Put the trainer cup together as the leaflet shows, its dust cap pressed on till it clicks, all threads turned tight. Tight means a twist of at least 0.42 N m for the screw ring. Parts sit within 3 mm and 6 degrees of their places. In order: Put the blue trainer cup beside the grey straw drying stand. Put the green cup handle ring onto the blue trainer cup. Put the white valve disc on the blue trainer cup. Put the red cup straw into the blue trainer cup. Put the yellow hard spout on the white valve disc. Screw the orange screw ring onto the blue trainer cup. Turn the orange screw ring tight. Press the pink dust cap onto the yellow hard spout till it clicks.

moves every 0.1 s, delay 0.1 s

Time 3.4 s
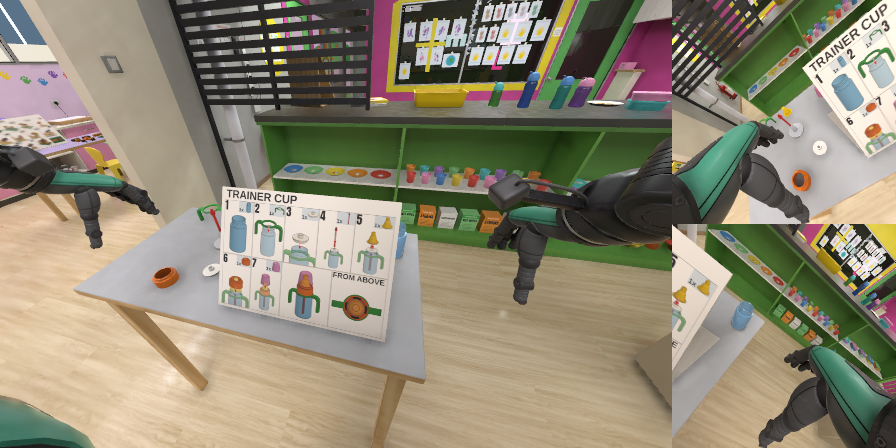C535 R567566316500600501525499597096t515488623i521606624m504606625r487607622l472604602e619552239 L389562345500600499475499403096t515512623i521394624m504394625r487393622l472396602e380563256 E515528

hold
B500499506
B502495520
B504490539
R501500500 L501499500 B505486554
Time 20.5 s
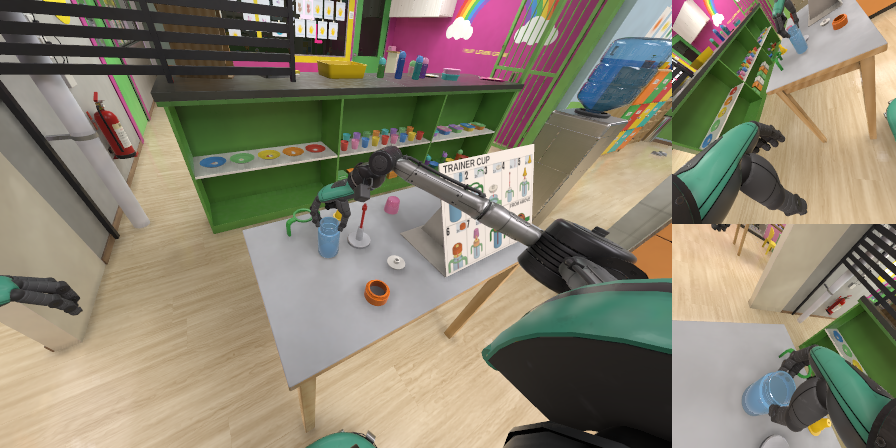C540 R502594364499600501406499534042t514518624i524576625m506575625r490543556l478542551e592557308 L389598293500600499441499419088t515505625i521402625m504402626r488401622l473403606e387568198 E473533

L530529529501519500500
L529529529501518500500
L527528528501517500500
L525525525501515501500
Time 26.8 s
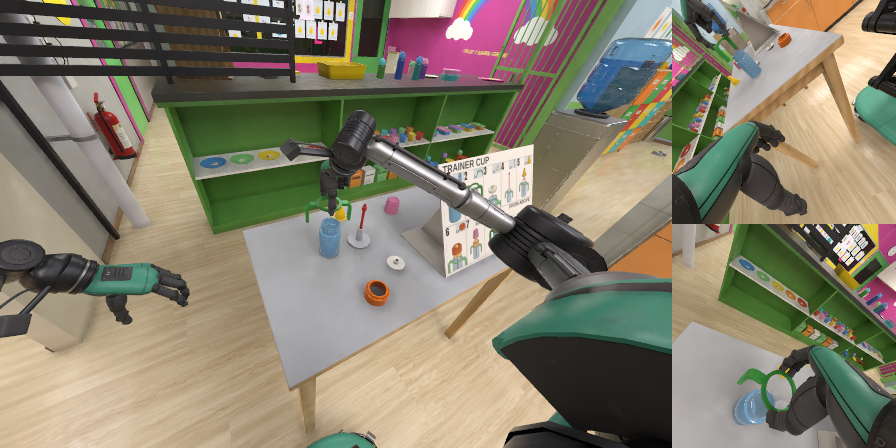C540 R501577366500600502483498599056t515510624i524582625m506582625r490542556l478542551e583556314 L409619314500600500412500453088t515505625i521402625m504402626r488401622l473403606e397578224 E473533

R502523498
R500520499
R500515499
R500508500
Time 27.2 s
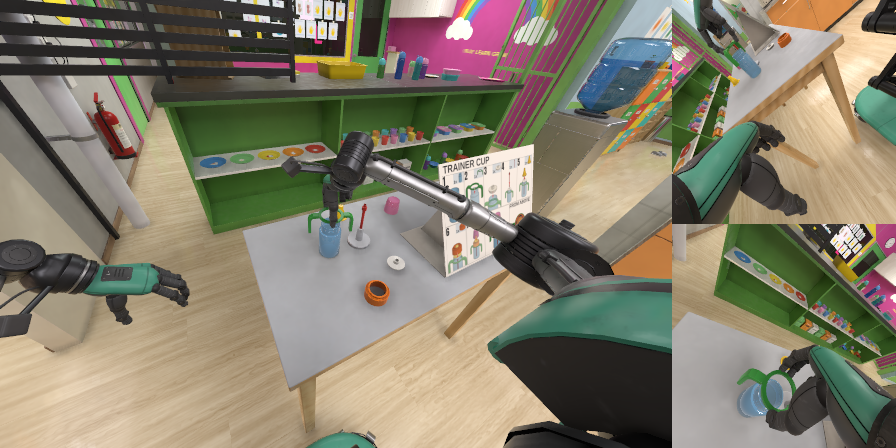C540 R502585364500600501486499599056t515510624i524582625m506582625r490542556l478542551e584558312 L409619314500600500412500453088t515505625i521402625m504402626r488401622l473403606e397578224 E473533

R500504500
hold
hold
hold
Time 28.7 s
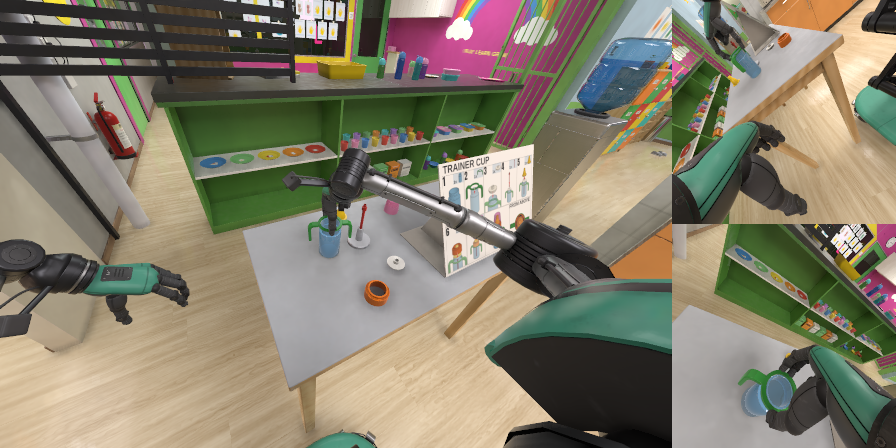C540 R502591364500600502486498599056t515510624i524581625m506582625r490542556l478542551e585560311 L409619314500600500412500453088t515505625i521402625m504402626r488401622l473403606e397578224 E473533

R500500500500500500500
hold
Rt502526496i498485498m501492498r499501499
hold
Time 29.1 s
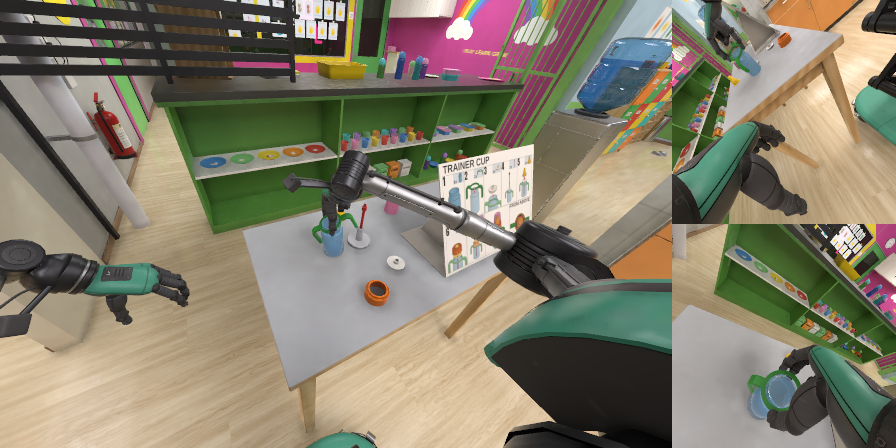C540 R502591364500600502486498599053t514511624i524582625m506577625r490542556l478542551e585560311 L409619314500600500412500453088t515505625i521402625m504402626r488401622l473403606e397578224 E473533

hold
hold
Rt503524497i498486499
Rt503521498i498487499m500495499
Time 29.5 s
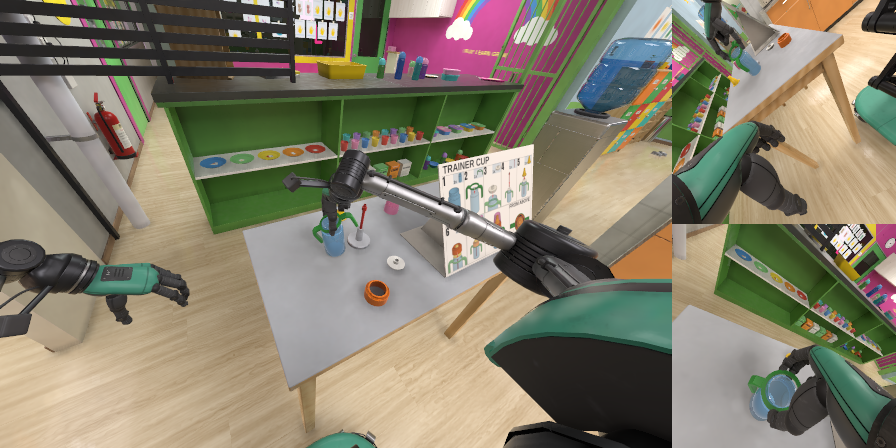C540 R502591364500600502486498599053t514511624i524582625m506577625r490543556l478542551e585560311 L409619314500600500412500453088t515505625i521402625m504402626r488401622l473403606e397578224 E473533

R500499499t503519498i498488499m500496499
R501499499499501501500t503518498i498487499
R502499500499501502500
R505499501499501504500t503519498i499486499
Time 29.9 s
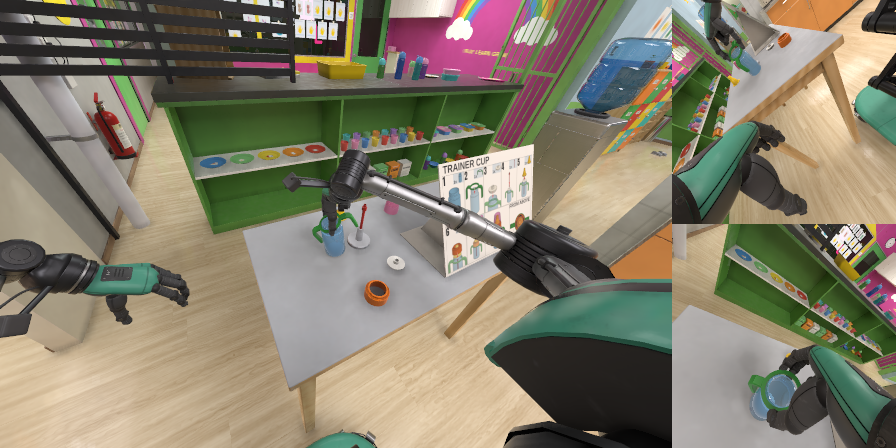C540 R502591364500600501486499599053t514511624i524583625m506577625r490543556l478542551e585560311 L409619314500600500412500453088t515505625i521402625m504402626r488401622l473403606e397578224 E473533

R507499501499502505500
R508500501499503506500t502521497m500494498
R507500501499503507500
R507500502499504507500
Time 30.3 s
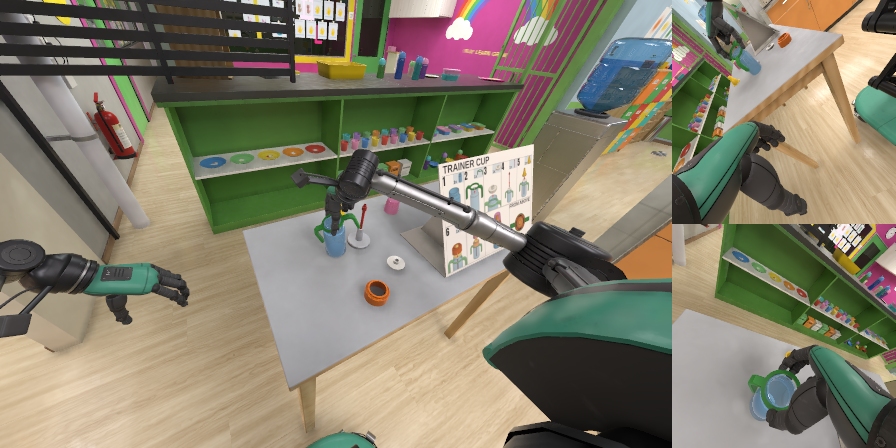C540 R504591365492600500490499599053t515512624i524583626m506577625r490543556l478542551e590559308 L409619314500600500412500453088t515505625i521402625m504402626r488401622l473403606e397578224 E473533

R507500501499505506500
R507500501499506506500
R506501501499506506500
R506501501499506505500
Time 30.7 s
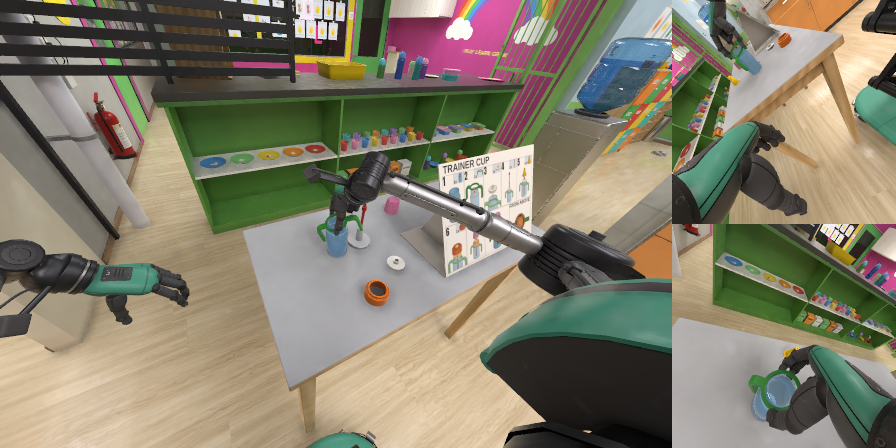C540 R506591365484599499496500600053t515512624i524583626m506577624r490543556l478542551e593558307 L409619314500600500412500453088t515505625i521402625m504402626r488401622l473403606e397578224 E473533

R504500500499506505500
R503499500498506505500
R502500500498506505500
R502499500498506505500
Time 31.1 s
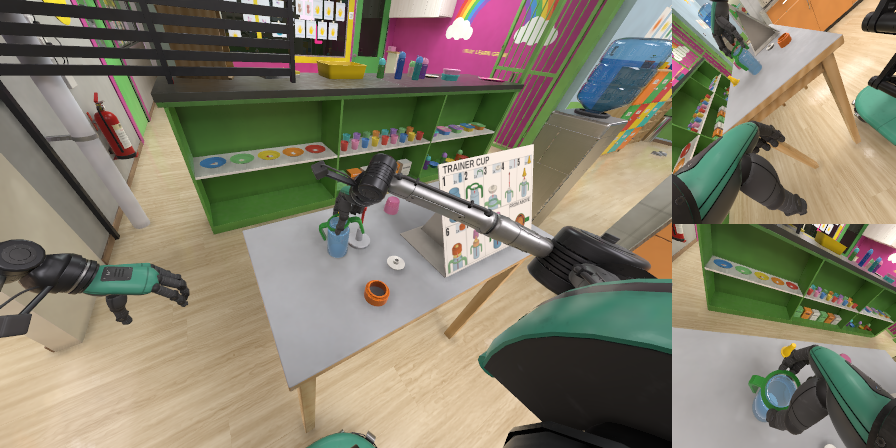C540 R508591365477597499504502600053t515512624i524583626m506577624r490543556l478542551e595558305 L409619314500600500412500453088t515505625i521402625m504402626r488401622l473403606e397578224 E473533

R501499500498506505500i498485498m501495499
R501500500498506504500
R501500500498506504500
R501500499498505504500
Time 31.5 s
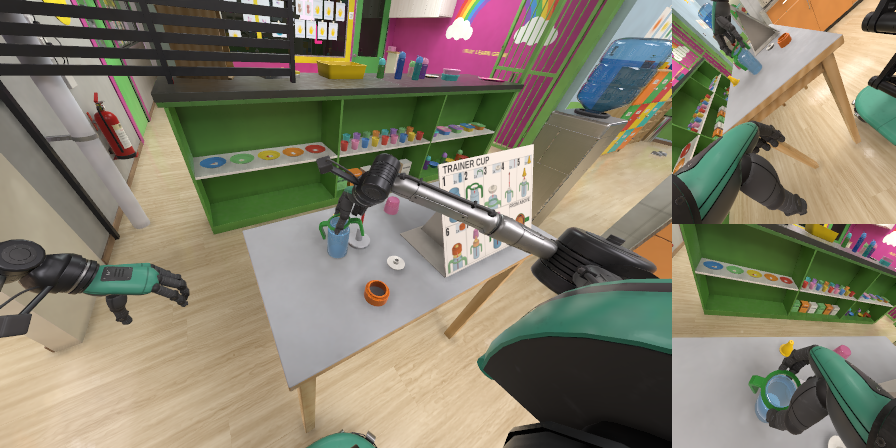C540 R508591366470595499513506599053t515512624i524582625m506577624r490543556l478542551e596558304 L409619314500600500412500453088t515505625i521402625m504402626r488401622l473403606e397578224 E473533

R501500500499503503500
hold
hold
hold
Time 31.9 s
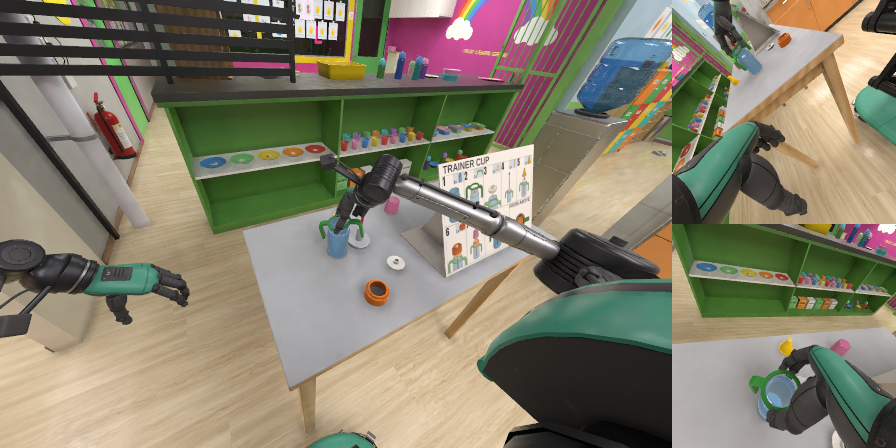C540 R508591366466594499516507598053t515512624i524582625m507577624r490543556l478542551e596558304 L409619314500600500412500453088t515505625i521402625m504402626r488401622l473403606e397578224 E473533

hold
hold
R501500500
hold
hold
Rt503520497i498486498
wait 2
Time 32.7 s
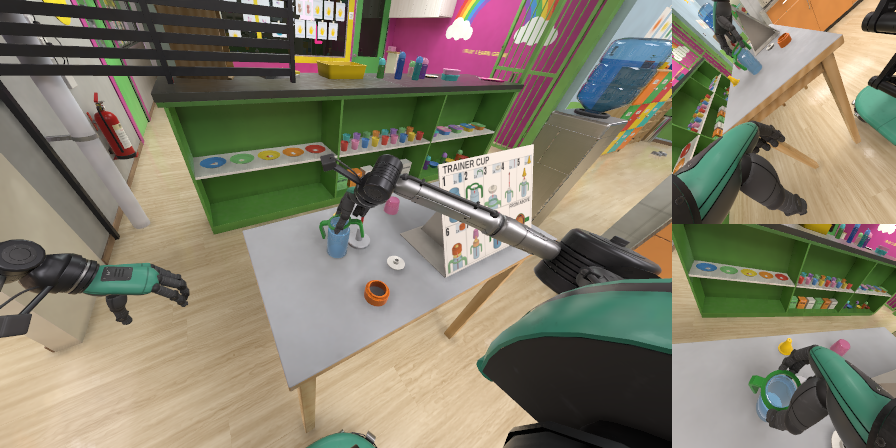C540 R508591366466594499516507598053t515511624i524582625m507577624r490543556l478542551e597558304 L409619314500600500412500453088t515505625i521402625m504402626r488401622l473403606e397578224 E473533

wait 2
R500499499499500501500
R501499499499500502500
R502499499500501502500
R503500498500501503500
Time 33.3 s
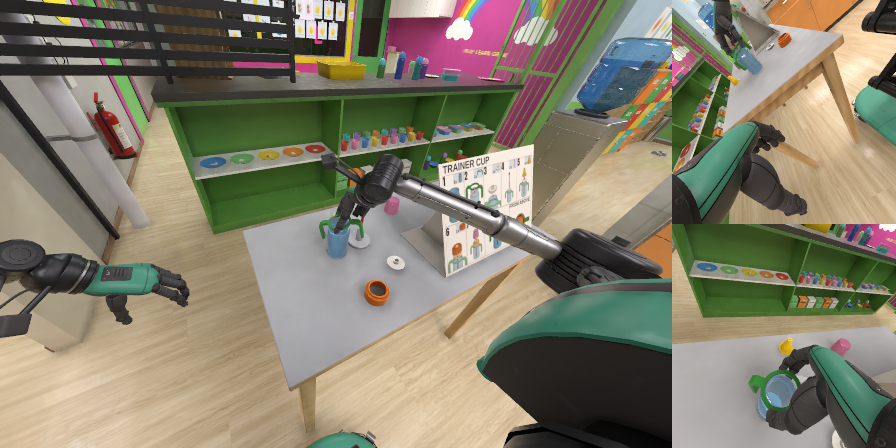C540 R508591365465594498516508598053t515511624i524582625m507577624r490543556l478542551e598557303 L409619314500600500412500453088t515505625i521402625m504402626r488401622l473403606e397578224 E473533

R502500498500500503500
R502500498500500504500
R502501499500501504500
R502501499500502505500
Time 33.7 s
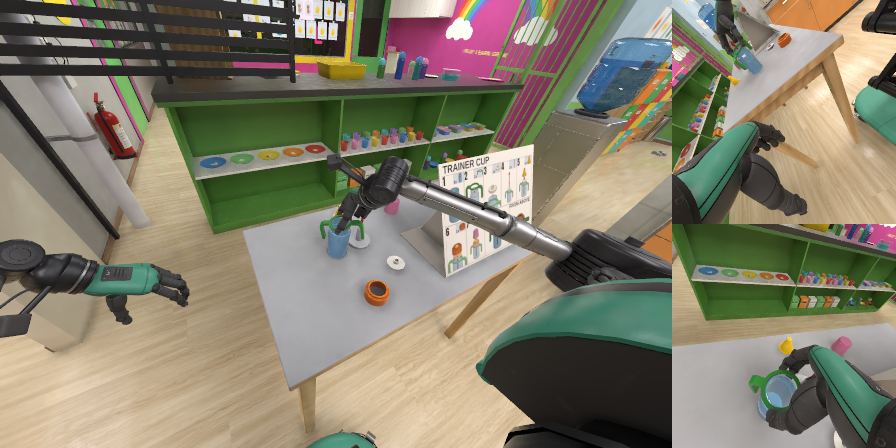C540 R509591365461592498517509598053t515511624i524582625m507577624r490543556l478542551e599556302 L409619314500600500412500453088t515505625i521402625m504402626r488401622l473403606e397578224 E473533

R501502499500502506500t502521497m500496500
R501502499500502506500
R500503500500502505500
R500503500500502503500
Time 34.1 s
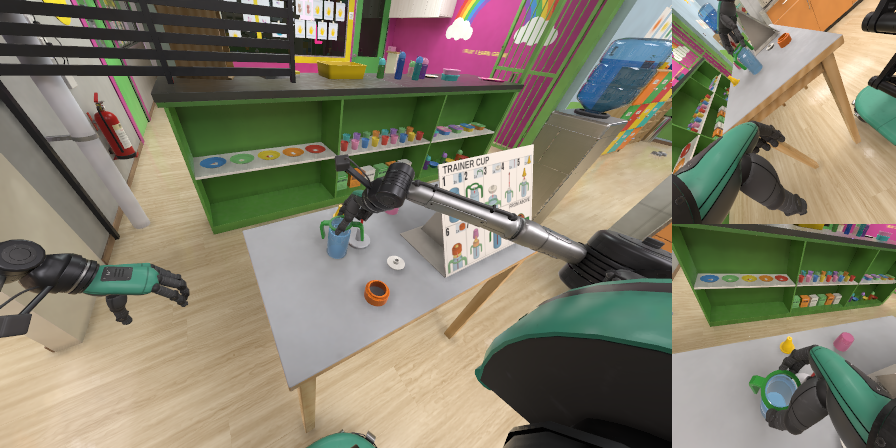C540 R509592365455589499518510598053t516511624i524582625m507577625r490543556l478542551e602555300 L409619314500600500412500453088t515505625i521402625m504402626r488401622l473403606e397578224 E473533

R500503500500501503500
R500503500500501502500
R501504500500501502500
R500499500500500500500
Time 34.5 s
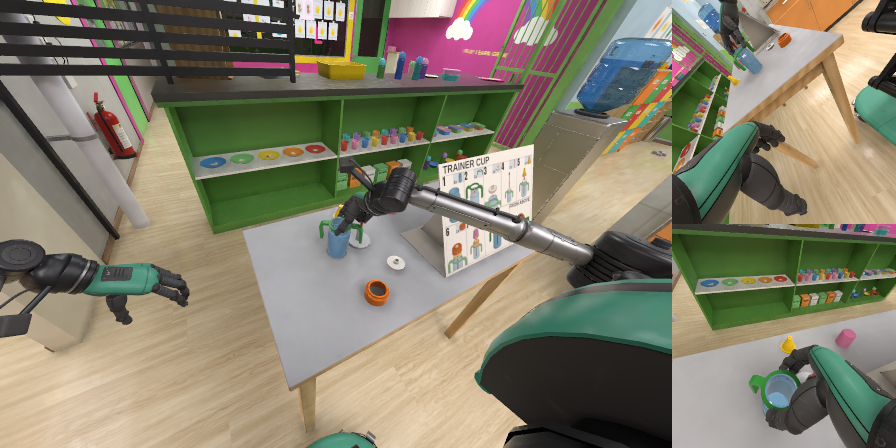C540 R509593365451587501520511597053t516511624i524582625m507577625r490543556l478542551e603554299 L409619314500600500412500453088t515505625i521402625m504402626r488401622l473403606e397578224 E473533

R501499500
R500499500500500500500
R500500500
hold
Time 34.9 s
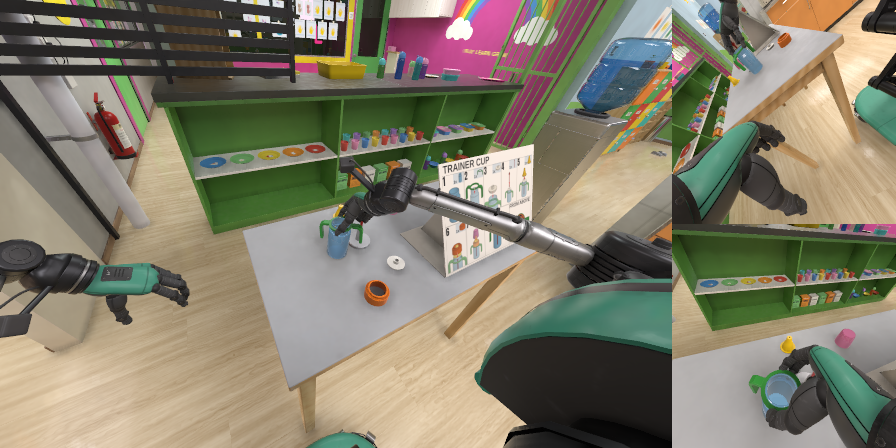C540 R509593365451587501520510597053t515512624i524582625m507577625r490543556l478542551e603554299 L409619314500600500412500453088t515505625i521402625m504402626r488401622l473403606e397578224 E473533

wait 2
R500500500500500501500t502520497
R500500500500501502500
R501500500500501503500
R501501499500501504500
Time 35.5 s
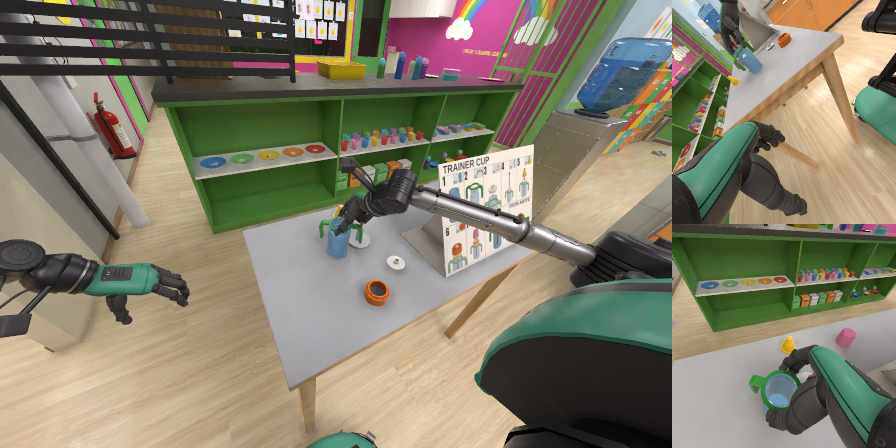C540 R509593365449586501520511597053t515512624i524582625m507577625r490543556l478542551e604554298 L409619314500600500412500453088t515505625i521402625m504402626r488401622l473403606e397578224 E473533

R500502499500501503500
R500503499500501502500
R500504500499501502500
R500500500500500500500
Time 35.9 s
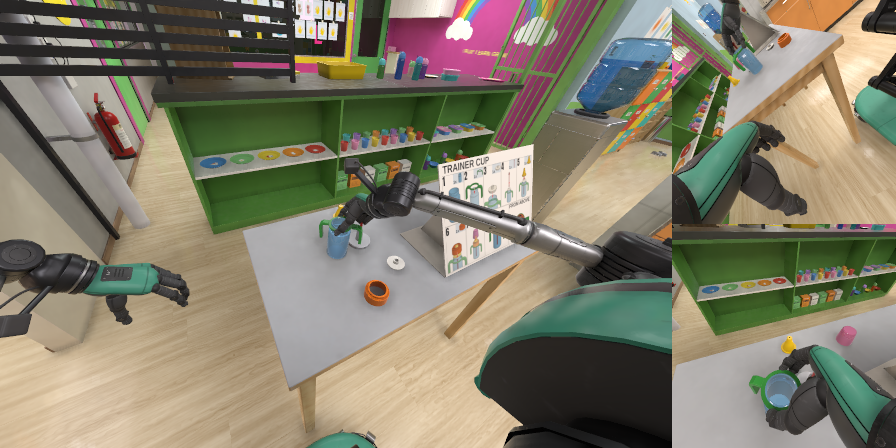C540 R509593365446584502521511597053t515511624i524582625m507577625r490543556l478542551e605553297 L409619314500600500412500453088t515505625i521402625m504402626r488401622l473403606e397578224 E473533

R500500500499500500500
hold
R500500500
hold
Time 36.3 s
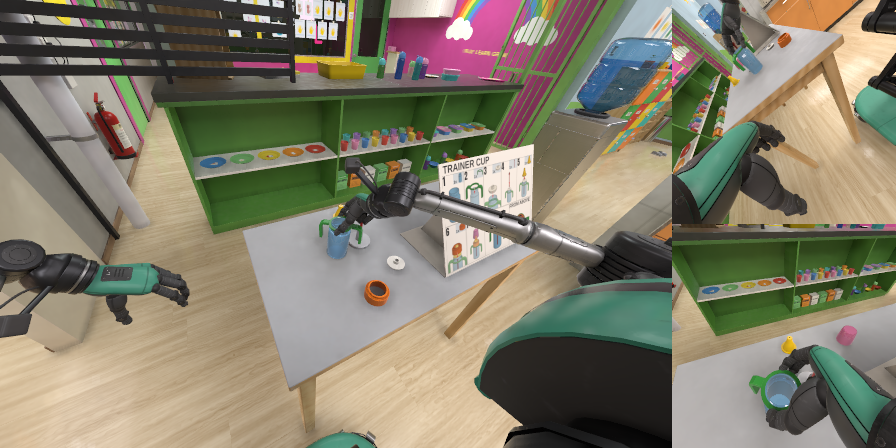C540 R509593365445584502521511597053t515511624i524582625m507577625r490543556l478542551e605552297 L409619314500600500412500453088t515505625i521402625m504402626r488401622l473403606e397578224 E473533

hold
Rt502512499i499493500m499496500
Rt501508500i499494500m500498500
R500500500500499501500t500501500i500499500m500499500
R500501500500500501500t500501500i500499500
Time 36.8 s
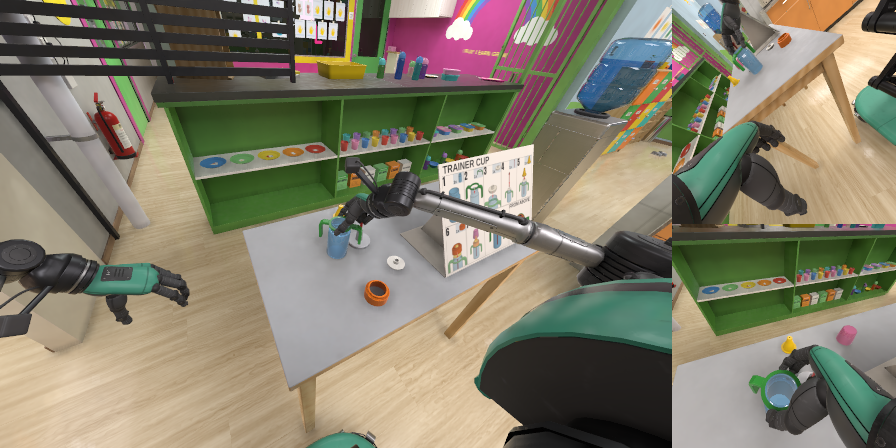C540 R509592365445584502521511597054t515511624i524583625m507577625r490543556l478542551e605552297 L409619314500600500412500453088t515505625i521402625m504402626r488401622l473403606e397578224 E473533

R500501500500501500500t500501500i499500500m500501500r500499502l500499502
R500502499t500507500i499498500m500499500r501497510l501497508
R500503500t500509500i499497500r500498507l501498505
R500505500i500496500m499498500r500500502l501500502
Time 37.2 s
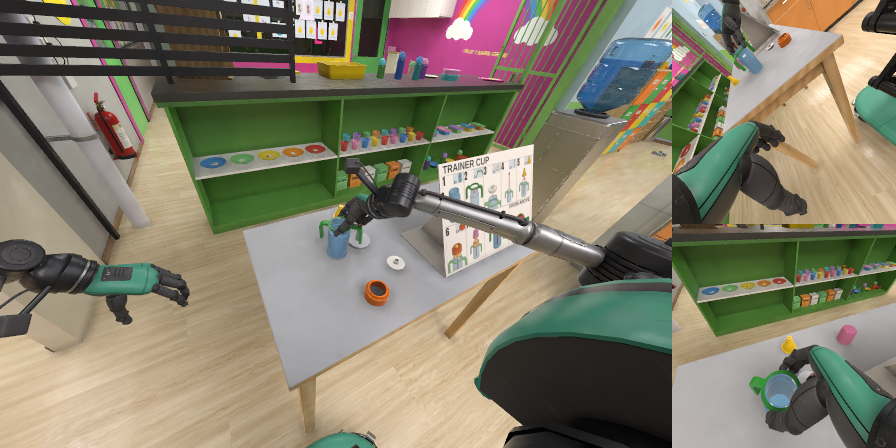C540 R509593365445584503522511597055t515510624i524584625m507577624r490540561l478540556e605553297 L409619314500600500412500453088t515505625i521402625m504402626r488401622l473403606e397578224 E473533

R500506500l500501498
R500500500500500500500r500500497
R500500500499500500500r500501498l500500498
R500500500
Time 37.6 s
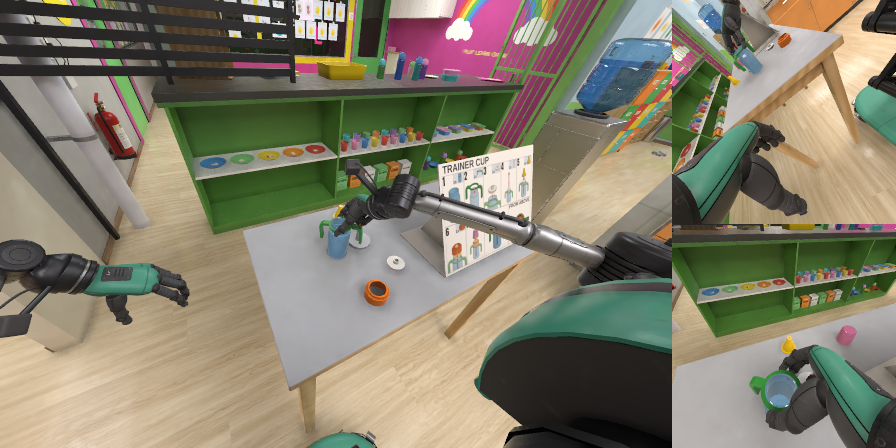C540 R509593365445584503522510597055t515511625i524583625m506577624r490541560l478540555e605553297 L409619314500600500412500453088t515505625i521402625m504402626r488401622l473403606e397578224 E473533

hold
hold
hold
Rt501506500
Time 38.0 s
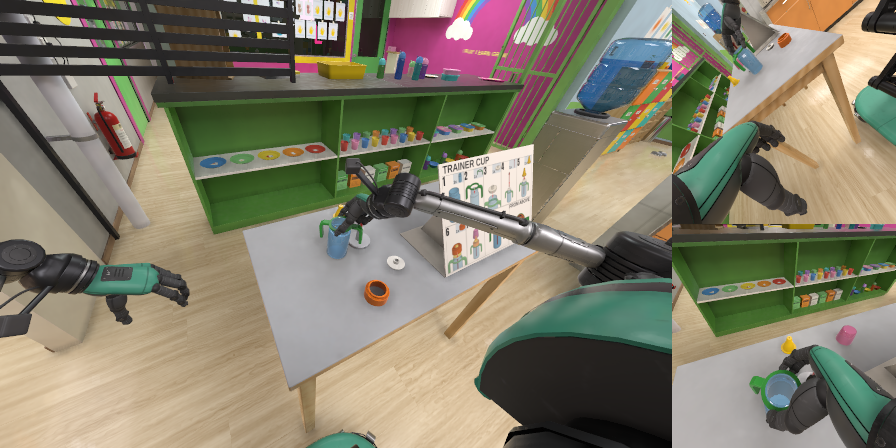C540 R509593365445584503522511597055t514511625i524583625m506578624r490542559l478540554e605552297 L409619314500600500412500453088t515505625i521402625m504402626r488401622l473403606e397578224 E473533

R500501500499499500500t501503500i500499500m500499500
Rt500499500i500501500m500501500
R500501500499501500500
Rt500498500i500502500m500502500
Rt500498500i500503500m500503500
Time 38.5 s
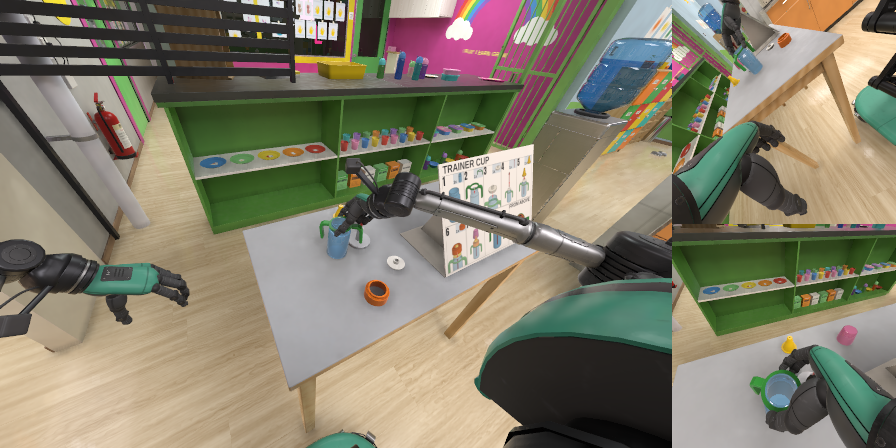C540 R509593365445584503522511597057t514509625i524585625m507578624r490542559l478540554e605553297 L409619314500600500412500453088t515505625i521402625m504402626r488401622l473403606e397578224 E473533

Rt500496500i500504500m500505501
Rt500496500m499512501r500499503l500500502
Rm499513501r500499505
Rm499508501
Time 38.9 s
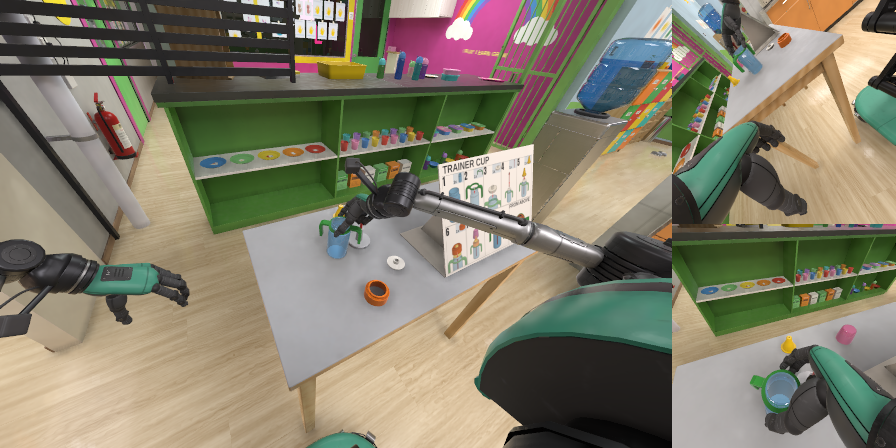C540 R509593365445584502522512597064t514506625i524588625m507583625r490542560l478540554e605553297 L409619314500600500412500453088t515505625i521402625m504402626r488401622l473403606e397578224 E473533

Rm500501500r500499503l500500502
Rr500500502
hold
Rr500500501l500500502
R500499500l501499503 L501499500
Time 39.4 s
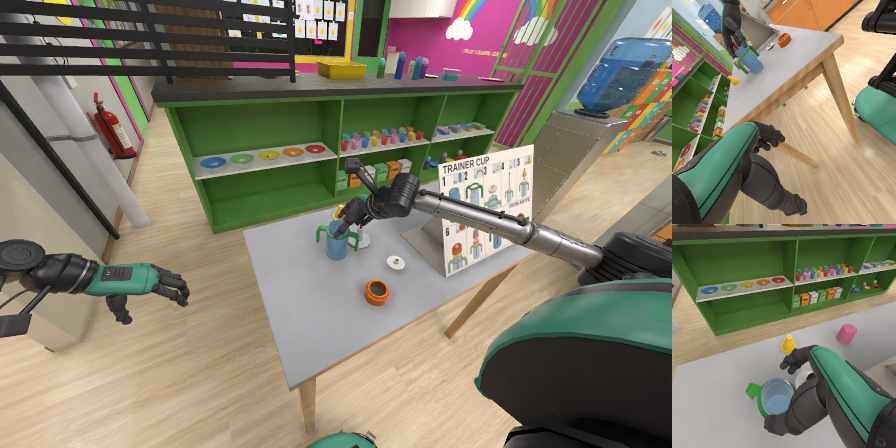C540 R509593365445584502522512597070t514504625i524589625m506590625r490541565l478540557e605553297 L409619314500600500412500453088t515505625i521402625m504402626r488401622l473403606e397578224 E473533

R500496499l501499502 L504497502499499499500
R500492499 L508494504498497497500
R501485500 L517489509496495493500
R503478500500501499500t501501500i499498500m500497500 L525485513494492490500
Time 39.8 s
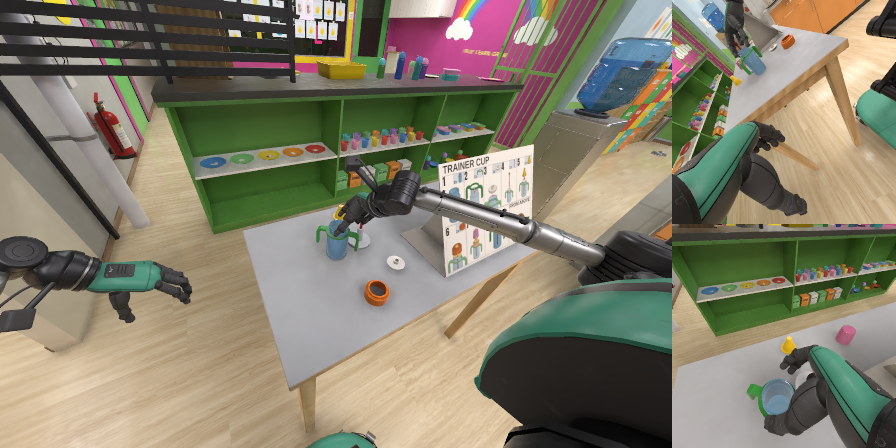C540 R509591365445584502522512597070t514504625i524589625m506590625r490540566l479539559e605552297 L412617315503600498413501451088t515505625i521402625m504402626r488401622l473403606e398578225 E473533

R506469499499503498500t501507500i499492500m500492500 L532483517493490487500
R510465498498505496500t500511500i500488500m500488500 L535483519492488486500
R515468496497508494500t500511500i500489500m500488500 L537485520491488485500
R519477495497510492500t500510500i500488500m500488500 L538486520491488485500
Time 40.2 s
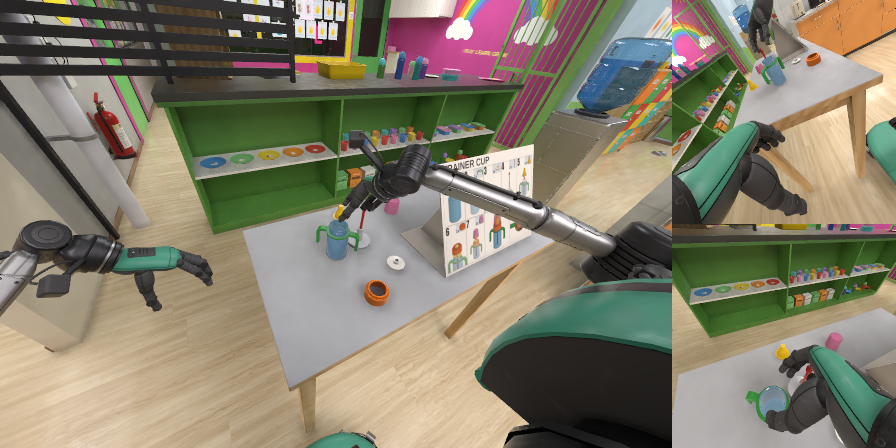C540 R512579364448586504527512595053t515512625i524579626m506580625r490540566l479539559e605549298 L425611322521597489422510438088t515505625i521402625m504402626r488401622l473403606e402578232 E473533

R523491494496512491500t500509500i500489500m500488500 L538487520492488485500
R526503494495514489500t500510500i500495500m500495500 L537487520492488485500
R528511494494515488500t500509500i500495500m500495500 L537488520491488485500
R528514493494515488500t500505499i500496499m500497499 L537488521491488485500
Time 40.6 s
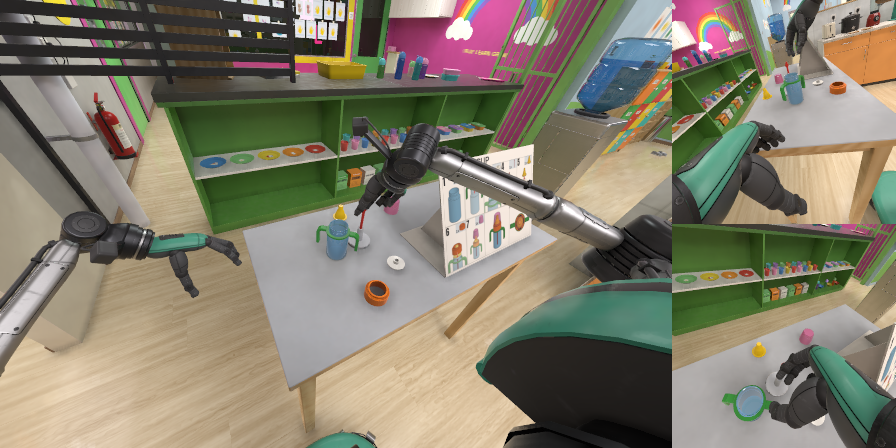C540 R524577362463593507548513587029t515524625i524569626m506569625r490540566l479539559e605548299 L443605331546587483438517423088t515505625i521402625m504402626r488401622l473403606e410580240 E473533

R528517493495515488500t500501500i500498500m500498500 L537489521491487485500
R529519492495515488500t500505499i500498500m500498500 L536490521492487485500
R528522492495515488500t501511497i499495499m500496499r500500497l500500498 L536491521492487485500
R528523492495515488500t500501500i500501500m500500501r500500501l501500500 L536491522492488485500
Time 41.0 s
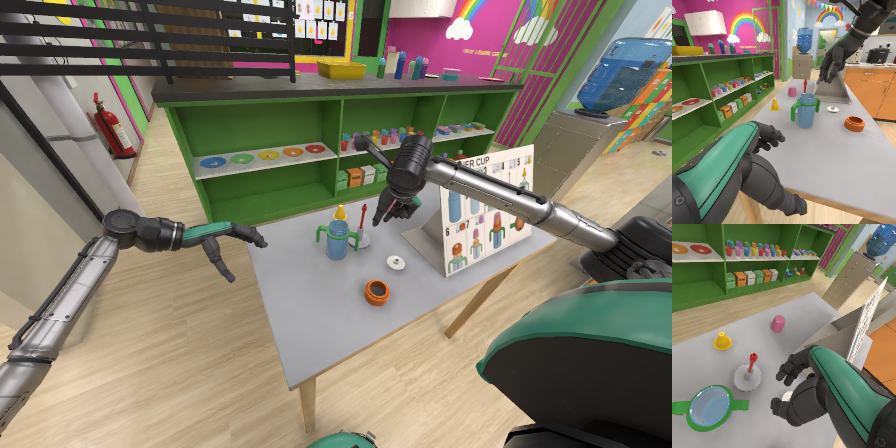C540 R534584359477597506564510576022t515528624i524566625m506566625r490540566l479539559e605548299 L456601338563575482454518413088t515505625i521402625m504402626r488401622l473403606e416582244 E473533

R526526492495514489500t500497501i500502500m500501501r500500501l500500501 L536493523491488485500
R524527493495513490500l500500501 L536493523491488486500
R519531494496511491500m500501500 L536494523491487486500
R516533495497508492500 L536494522492487485500e520503507
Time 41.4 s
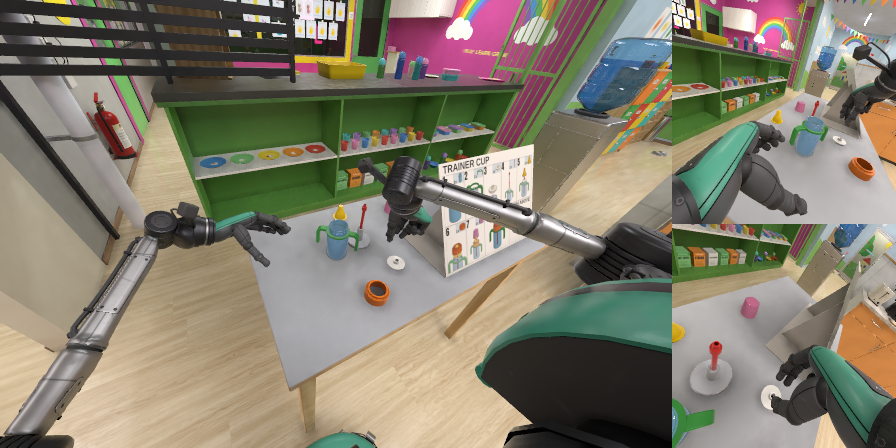C540 R545594356492600503579504562023t515528624i524566625m506566626r490540566l479539560e604551299 L472597348580559486473514405088t515505625i521402625m504402626r488401622l473403606e424584248 E473533

R511533496498506495500 L536495523492487485500e521503507
R508528497498504497500 L535495523492488486500e519500508
R504521498499502498500 L533498521492489487500e514498508
R503513499 L528499518493490488500e507496507
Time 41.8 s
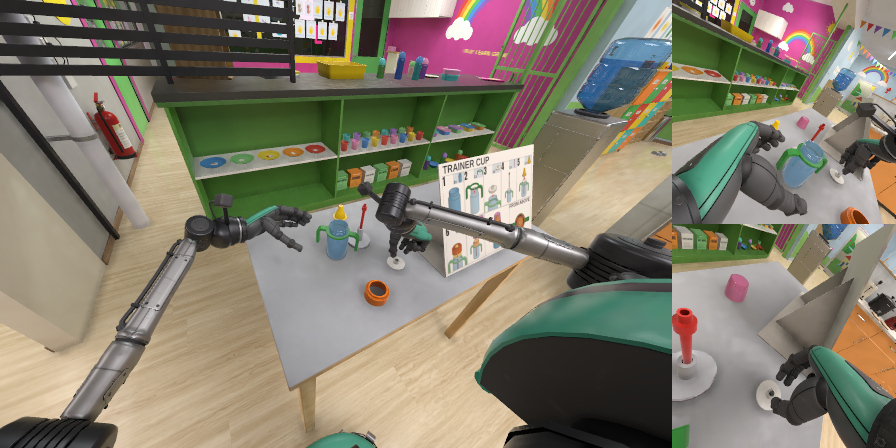C540 R549606355499600500583501555023t515528625i524566625m506566625r490540566l478539559e603554299 L486595357591540494491506401088t515505625i521402625m504402626r488401622l473403606e433584252 E473533

R501506500500501499500 L520501513495492491500e504496505
L512502508497495495500e503498503
L505501504499497498500e502499501
hold
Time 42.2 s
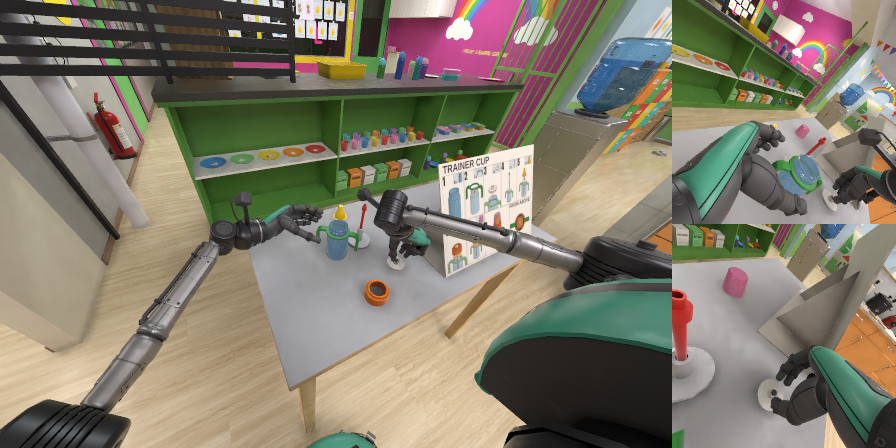C540 R550609355500600500584500554023t515528625i524566625m506566625r490540566l478539559e602556299 L494595362595530500501500400088t515505625i521402625m504402626r488401622l473403606e435583254 E473533

hold
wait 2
R499501500
R499502499
R499504499
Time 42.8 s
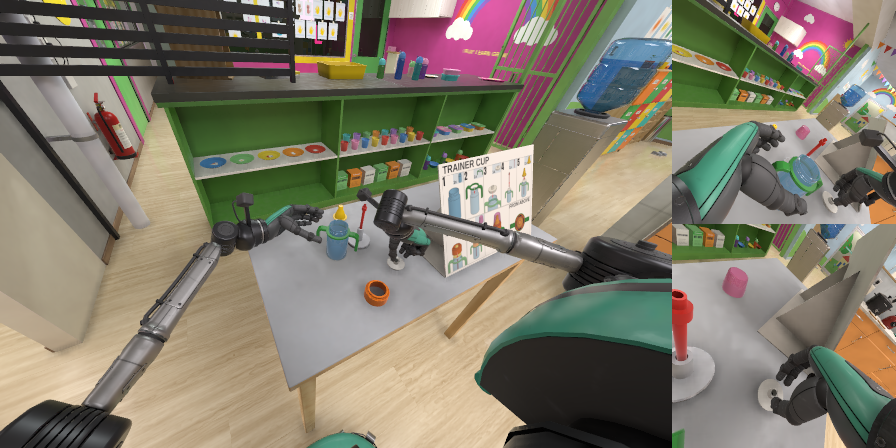C540 R550609355500600500584500554023t515528625i524566625m506566625r490540566l478539559e602556299 L494595362595530501501500400088t515505625i521402625m504402626r488401622l473403606e435583254 E473533

R499505499
R499506500
R500506500
R500506500
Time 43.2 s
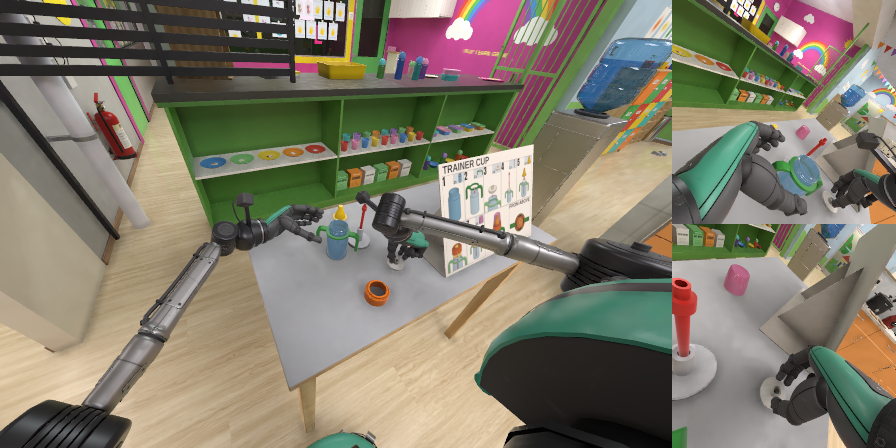C540 R549611355500600500584500554023t515528625i524566625m506566625r490540566l478539559e602557299 L494595362595530501501500400088t515505625i521402625m504402626r488401622l473403606e435583254 E473533

R500506499
R500506499
R500505500
R500504500500499500500
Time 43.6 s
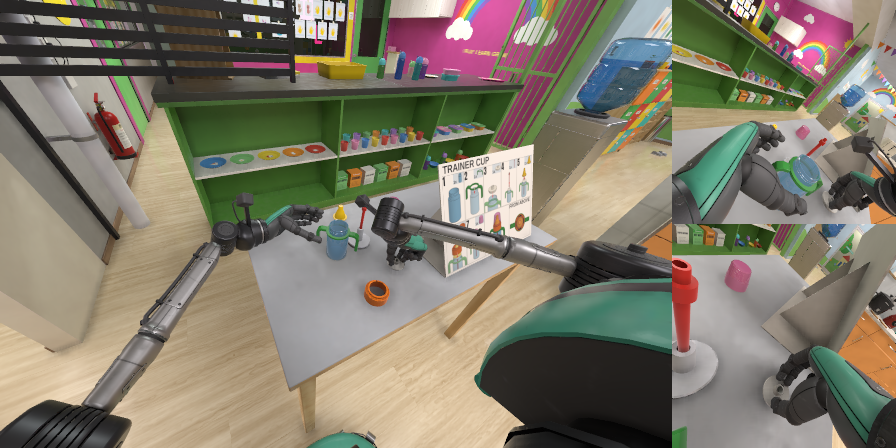C540 R549614355500600500584500554023t515528625i524566625m506566625r490540566l478539559e602558299 L494595362595530501501500400088t515505625i521402625m504402626r488401622l473403606e435583254 E473533

R500500500500500500500
Rt500499500
hold
hold
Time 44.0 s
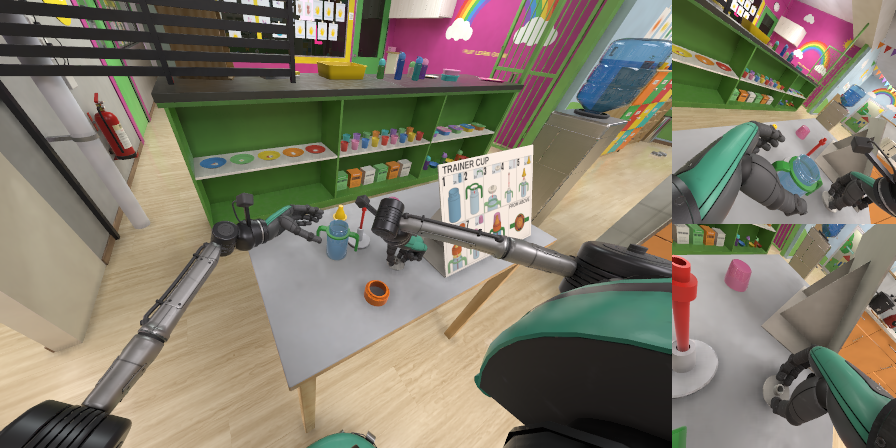C540 R549614355500600500584500554023t515528624i524566625m506566625r490540566l478539559e602558299 L494595362595530501501500400088t515505625i521402625m504402626r488401622l473403606e435583254 E473533

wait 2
R500500500500501500500t500505500i500496500m500495500
R500500500500502500500
Rt500505500i500495500m500495500
Rt500505500i500495500m500495500
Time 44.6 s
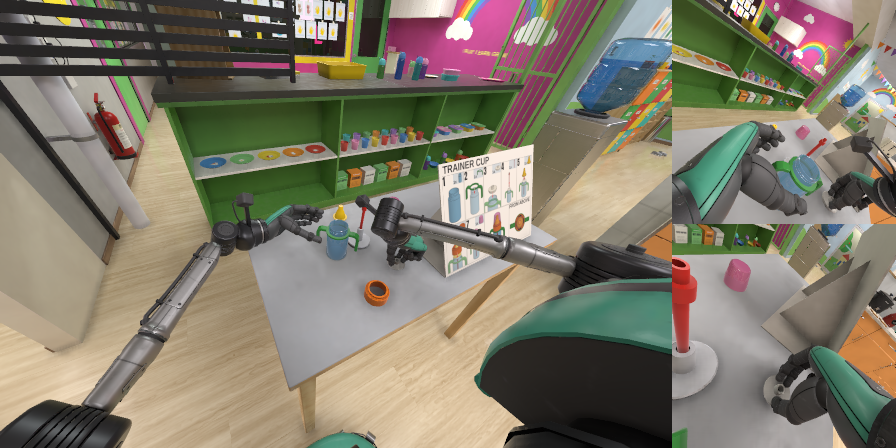C540 R549614355500600500585500553018t515530625i524564625m506563626r490540566l478539559e602558299 L494595362595530501501500400088t515505625i521402625m504402626r488401622l473403606e435583254 E473533

Rt500505500i500495500m500495500
Rt500505500i500495500m500499500
Rt500505500i500495500
Rt500503499i500499499m500497499
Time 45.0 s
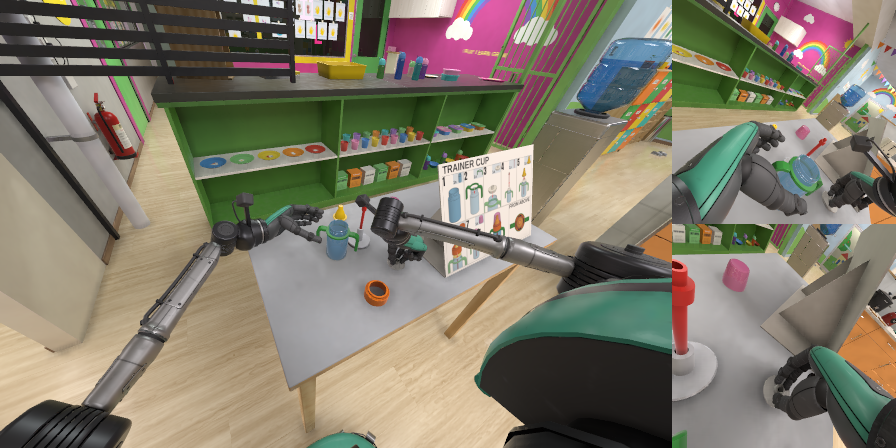C540 R549614355500600500585500553009t515534625i524559626m506559626r490540566l478539559e601558299 L494595362595530501501500400088t515505625i521402625m504402626r488401622l473403606e435583254 E473533

Rt501507497i499497498m500494497r500500498l500500499
Rt501512495i499495497m500492497r500500497l501500497
Rt502513495i499494498
Rm500494498r500500497
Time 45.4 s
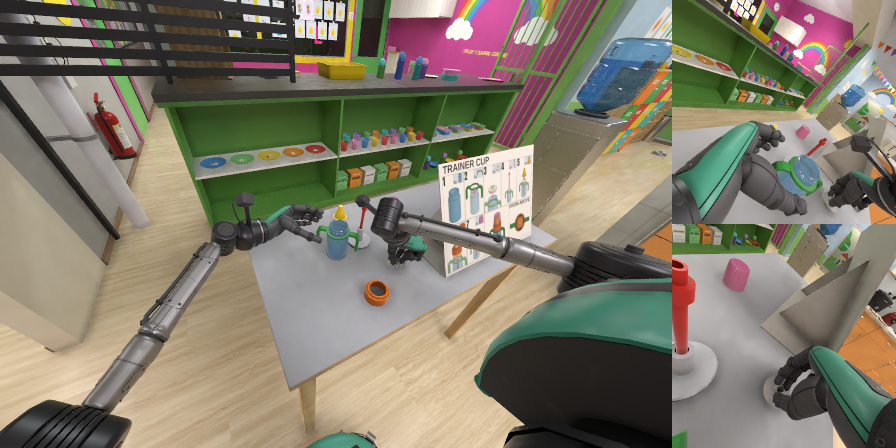C540 R549614355500600500585500553007t515536624i524558625m506558625r490540565l478539558e601558299 L494595362595530501501500400088t515505625i521402625m504402626r488401622l473403606e435583254 E473533

Rt501512496r500500497l501500498
R500499500i498494498l501500498 L501500500
R500497500r500500497l500500498 L503502500
R498492499500499500500r500500497l500500498 L507505500e499498501
